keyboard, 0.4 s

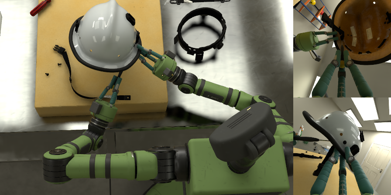R 30 1426 764, -83 -44 35, 54 -80 26, 18. L -39 1448 657, 38 -40 84, -92 -9 38, 10. Camera 2586, 4 92 38, 100 -4 0

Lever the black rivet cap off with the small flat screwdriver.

R> x18 L> d3 r1 w3 x9
